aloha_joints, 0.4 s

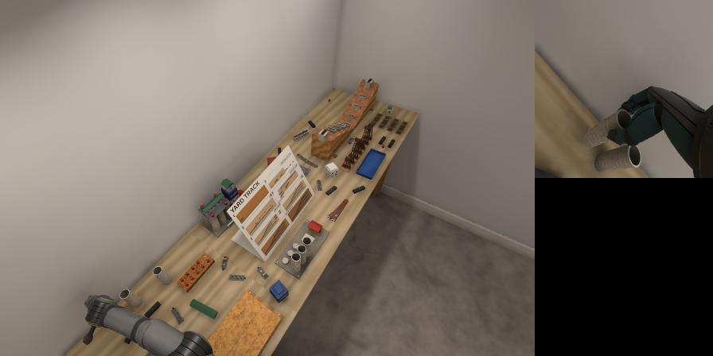R joints 0 58 22 49 -33 33 19, 722 119 138, 12 1 -99, 99 11 12, 30, tips 13 17 105, 18 59 106, 4 60 105. Torso joints 573. Base. Camera 51 -61 1091, 44 -48 -76, -80 -60 -8
[0.006, 1.009, 0.392, 0.860, -0.579, 0.581, 0.337, 0.37, 0.013, 0.017, 0.105, 0.018, 0.059, 0.106, 0.004, 0.060, 0.105, 0.573, 0.000, 0.000, 0.000]

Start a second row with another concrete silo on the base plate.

[0.104, 0.742, 0.446, 1.043, -0.532, 0.673, 0.333, 0.19, 0.014, 0.027, 0.103, 0.017, 0.052, 0.105, 0.004, 0.058, 0.104, 0.573, 0.000, 0.000, 0.000]
